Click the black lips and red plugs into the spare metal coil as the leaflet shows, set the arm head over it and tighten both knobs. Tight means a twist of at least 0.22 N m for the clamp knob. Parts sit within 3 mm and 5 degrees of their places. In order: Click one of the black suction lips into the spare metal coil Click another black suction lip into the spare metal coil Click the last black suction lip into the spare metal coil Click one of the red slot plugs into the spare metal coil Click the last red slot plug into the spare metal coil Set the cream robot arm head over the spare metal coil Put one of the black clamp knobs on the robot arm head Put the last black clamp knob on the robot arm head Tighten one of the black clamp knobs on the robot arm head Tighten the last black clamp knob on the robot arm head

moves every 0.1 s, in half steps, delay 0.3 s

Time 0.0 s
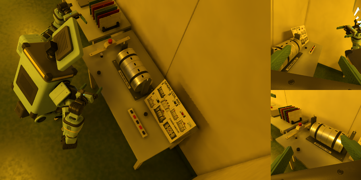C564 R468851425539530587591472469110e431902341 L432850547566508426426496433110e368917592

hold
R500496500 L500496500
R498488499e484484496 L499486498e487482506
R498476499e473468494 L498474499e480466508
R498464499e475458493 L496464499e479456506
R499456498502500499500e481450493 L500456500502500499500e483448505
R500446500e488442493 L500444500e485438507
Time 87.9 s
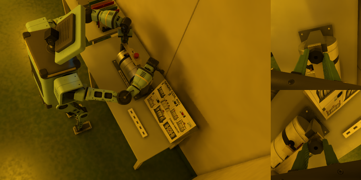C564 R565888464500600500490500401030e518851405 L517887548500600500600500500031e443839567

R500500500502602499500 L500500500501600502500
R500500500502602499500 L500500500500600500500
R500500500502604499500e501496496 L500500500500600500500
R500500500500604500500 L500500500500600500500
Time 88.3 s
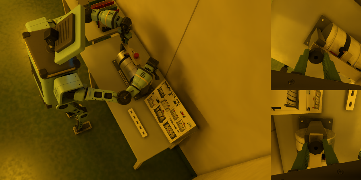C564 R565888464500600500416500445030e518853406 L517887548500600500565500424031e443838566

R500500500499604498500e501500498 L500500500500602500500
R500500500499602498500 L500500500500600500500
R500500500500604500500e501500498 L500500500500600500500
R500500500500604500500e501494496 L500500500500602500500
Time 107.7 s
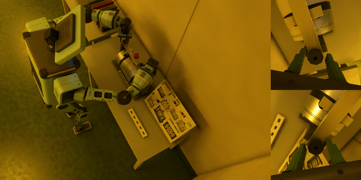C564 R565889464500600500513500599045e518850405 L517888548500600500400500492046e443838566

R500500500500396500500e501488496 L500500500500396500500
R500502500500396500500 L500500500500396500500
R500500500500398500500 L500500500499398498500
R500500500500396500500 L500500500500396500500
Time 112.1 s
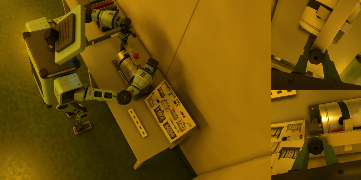C564 R565889464499600500461500592030e518850404 L518888548500600500418500442031e443838567

R502500499499604498500 L498500501500604500500
R502500499499604498500e498504501 L498500501500604500500
R502500499499606498500 L498500501500606500500
R502500499499604498500 L498500501500604500500
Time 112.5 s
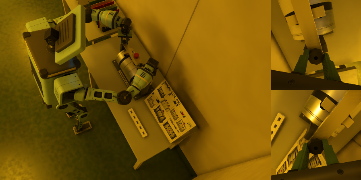C564 R565889464499600500528500596030e518851405 L517888548500600500400500507031e443838567

R502500499499602498500 L498500501500604500500
R500500500499602498500e498506501 L498500501500604500500
R500500500499604498500 L498500501500604500500
R500500500500596500500 L500500500500596500500
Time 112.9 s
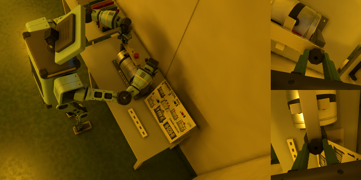C564 R565889464499600500592500539030e518853406 L517888548500600500443500582031e443838566

R500500500500560500500 L499500498500560500500
R500500500500522500500
hold
L499500498500500500500
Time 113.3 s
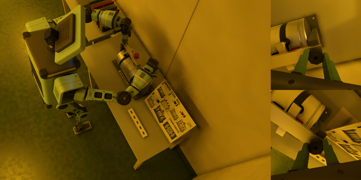C564 R565889464500600500597500475030e517855407 L517888548500600500504500600031e443838566

hold
R500500500500500500514 L499500498500500500515
hold
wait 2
R500500500500492500500 L501500502500492500500
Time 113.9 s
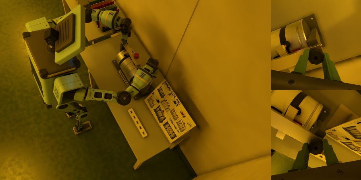C564 R565889464500600500596500473037e517855407 L517888548500600500506500600042e443838566

R500500500500456500500 L501500502500456500500
R499500498499418498500 L500500500500418500500
R499500498499400498500e502486491 L500500500500400500500
R500500500500396500500 L500500500500396500500
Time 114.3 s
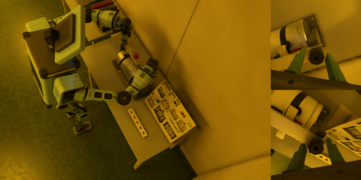C564 R565889464500600500598500480044e517855407 L517888548500600500499500600046e443838566

R500500500500398500500 L500500500500398500500
R500502500498398501500 L498502501500398500500
R500500500498396501500 L500500500500396500500
R500498500500396500500e503488495 L500498500500396500500
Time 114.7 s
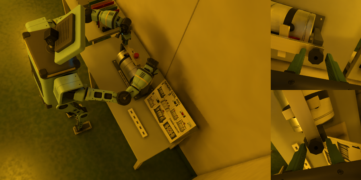C564 R565889464500600500590500544044e517853405 L517888548500600500439500579046e443838566

R500500500500396500500 L500500500500396500500
R500500500500396500500 L500500500502396499500
R500500500500396500500 L500500500502396499500
R500500500500398500500 L500500500500396500500
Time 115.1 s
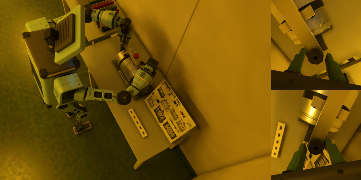C564 R565889464500600500524500597044e518851405 L517889548500600500400500503046e443838566

R500500500498396501500e502488499 L500500500499396498500
R500500500498396501500 L500500500499396498500
R500498500500396500500 L500500500500396500500
R500500500500398500500 L500500500500398500500
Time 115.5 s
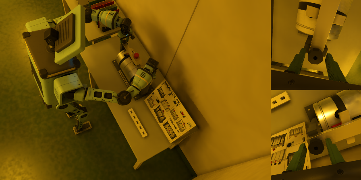C564 R565889464500600500457500590044e518850404 L517889548500600500421500439046e443838566

R502500499500398500500 L500500500500398500500
R500500500500396500500e501490498 L500500500500396500500
R500500500500396500500 L500500500500396500500
R500500500500404500500 L500498500500404500500
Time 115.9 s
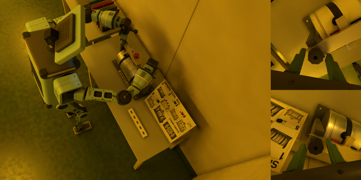C564 R565889464500600500403500524044e518848404 L517889548500600500497500400046e443839567

R500500500500442500500 L500500500500442500500
R500500500500478500500 L500500500500480500500
hold
hold
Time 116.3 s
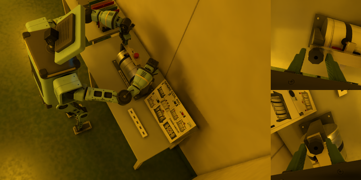C564 R565889464500600500409500459044e518847403 L517888548500600500560500420046e443839567

R500500500500502500460 L500500500500500500460
R500500500500502500460 L500500500500500500460
R500500500500500500464 L500500500500500500460
L500500500500500500468
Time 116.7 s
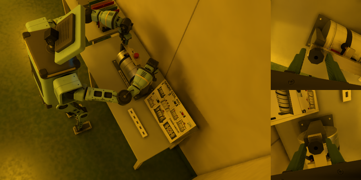C564 R565889464500600500413500450044e518847403 L517888548500600500566500425046e443839567

R500500500500508500500 L500500500500508500500
R500500500500544500500 L500500500500546500500
R500500500500582500500 L500500500500586500500
R500500500500598500500e500500500 L500500500500602500500
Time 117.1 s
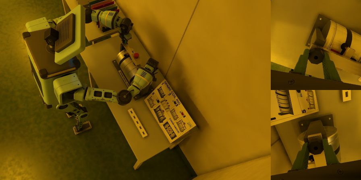C564 R565889464500600500413500451030e518847403 L517888548500600500566500425031e443839567

R500500500500602500500 L500500500500608500500
R500500500500602500500 L500500500500606500500
R500500500500602500500 L500500500500606500500
R500500500500604500500 L499500498500608500500
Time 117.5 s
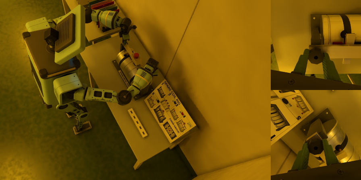C564 R565889464500600500400500509030e518848404 L517888548500600500509500400031e443839567

R500500500500602500500e501502502 L499500498500606500500
R500500500500602500500 L499500498500606500500
R500500500500602500500 L499500498500606500500
R500500500500604500500 L499500498500608500500
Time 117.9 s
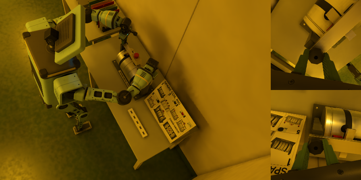C564 R565889464500600500436500577030e518849404 L517889548500600500433500425031e443839567

R500500500500604500500 L499500498500608500500
R500500500500602500500e499504502 L499500498500608500500
R500500500502602499500 L499500496500608500500
R500500500502602499500 L497500497500608500500
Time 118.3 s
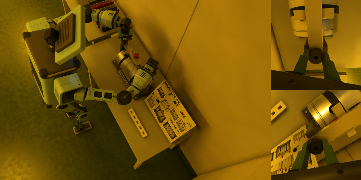C564 R565889464500600500499500600030e518851405 L517889548500600500401500486031e443838567

R500500500502602499500 L497500497500604500500
R500500500502584499500 L498500499500586500500
R500500500502564499500e500500500 L498500499500566500500
R500500500500548500500 L498500499500550500500
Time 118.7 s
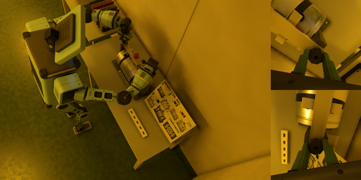C564 R565890464500600500576500565030e518853406 L518889548500600500429500570031e443838566

R500500500500540500500 L498500499500540500500
R500500500502534499500 L498500499500534500500
R500500500502530499500 L498500499500530500500
R500500500499518498500 L498500499500518500500
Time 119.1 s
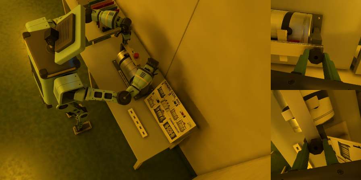C564 R565890464499600500597501525030e517853406 L518889548500600500468500595031e443838566

hold
R500500500500504500500
hold
hold
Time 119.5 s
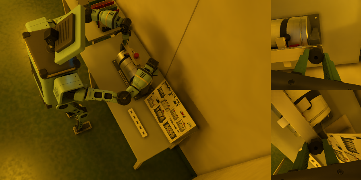C564 R565890464500600500600500510030e517854406 L518889548500600500482500598031e443838566

R500500500500502500534 L498500499500504500534
hold
hold
hold
hold
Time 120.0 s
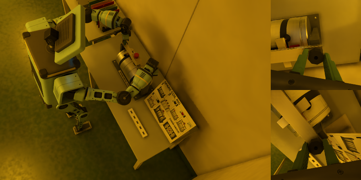C564 R565890464500600500600500509046e517854406 L517889548500600500484500599049e443838567

hold
R500496500 L500496500
R500478500 L500478500
R497456497 L496456499
R487438485e505458475 L479440498
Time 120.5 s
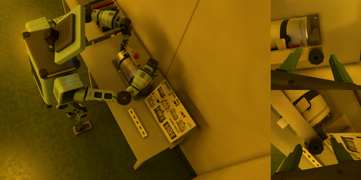C564 R565890464500600500600500508064e517854406 L517889548500600500485500599065e443838567

R476434468e503444449 L460434498
R462448449e496448426 L439448493
R452466439e486458414 L426466491
R458484446e484474427 L433482493
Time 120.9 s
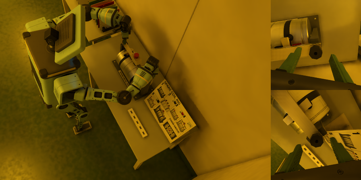C564 R563879462500600500600500508064e518846401 L514879548500600500485500599065e440832570

R470490463e487482452 L453486496
R484498482 L477496499
R496498495
hold
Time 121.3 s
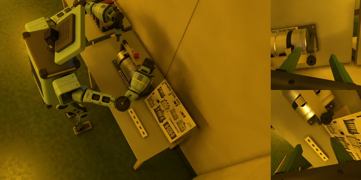C564 R554872450501600500600499508064e515839386 L500871546501600500485500599065e431830580

hold
hold
hold
hold
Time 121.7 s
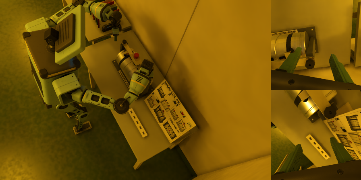C564 R553872449500600500600500508064e515839385 L498871546500600500485500599065e431830580

hold
hold
hold
hold
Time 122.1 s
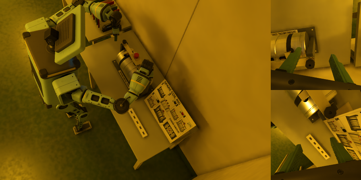C564 R553872449500600500600500508064e515839385 L498871546500600500485500599065e431830580

hold
hold
hold
hold
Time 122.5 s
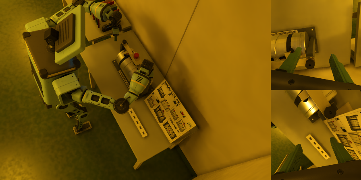C564 R553872449500600500600500508064e515839385 L498871546500600500485500599065e431830580

done
